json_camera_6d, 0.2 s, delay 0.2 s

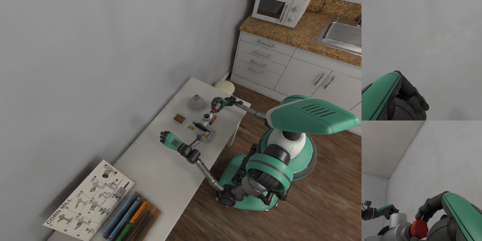R 241 -80 1253, -59 72 -36, -48 -67 -56, 30, tips 15 23 124, 24 68 126, 7 69 126, -10 40 66, -21 39 59. L -95 75 1042, -56 -22 80, 59 57 57, 0, tips 21 -44 80, 17 -48 124, 6 -44 75, -10 -40 66, -22 -39 59. Base. Camera 1257, -9 -51 -86
{"right": {"position": [0.241, -0.080, 1.253], "rotation": [0.650, 0.160, -0.743, -0.477, -0.675, -0.563], "gripper": 0.030, "thumb": [0.015, 0.023, 0.124], "index": [0.024, 0.068, 0.126], "middle": [0.007, 0.069, 0.126], "ring": [-0.010, 0.040, 0.066], "little": [-0.021, 0.039, 0.059]}, "left": {"position": [-0.095, 0.075, 1.042], "rotation": [0.580, -0.793, 0.185, 0.591, 0.566, 0.574], "gripper": 0.000, "thumb": [0.021, -0.044, 0.080], "index": [0.017, -0.048, 0.124], "middle": [0.006, -0.044, 0.075], "ring": [-0.010, -0.040, 0.066], "little": [-0.022, -0.039, 0.059]}, "base": [0.000, 0.000, 0.000]}

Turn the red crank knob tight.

{"right": {"position": [0.241, -0.079, 1.253], "rotation": [0.651, 0.159, -0.742, -0.477, -0.675, -0.562], "gripper": 0.010, "thumb": [0.017, 0.045, 0.118], "index": [0.022, 0.053, 0.122], "middle": [0.006, 0.058, 0.122], "ring": [-0.010, 0.040, 0.063], "little": [-0.021, 0.039, 0.056]}, "left": {"position": [-0.094, 0.075, 1.041], "rotation": [0.580, -0.794, 0.183, 0.591, 0.565, 0.576], "gripper": 0.000, "thumb": [0.021, -0.044, 0.080], "index": [0.017, -0.047, 0.125], "middle": [0.006, -0.043, 0.075], "ring": [-0.010, -0.040, 0.067], "little": [-0.022, -0.038, 0.060]}, "base": [0.000, 0.000, 0.000]}
